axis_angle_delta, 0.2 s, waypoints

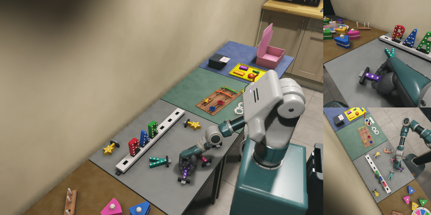R 333 -214 19, -6 53 -85, 99 12 0, 5, tips 15 32 124, 16 61 126, 7 43 75, -10 41 66, -21 39 60. Base. Camera 125 501 1045, 31 -70 -64, -93 -38 -4

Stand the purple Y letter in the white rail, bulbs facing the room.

position: 0.0 0.1 0.1; gripper: 0.0; thumb: 0.0 0.3 0.0; index: 0.1 -0.4 0.0; middle: 0.0 0.0 0.0; ring: 0.0 0.0 0.0; little: 0.0 -0.1 -0.1
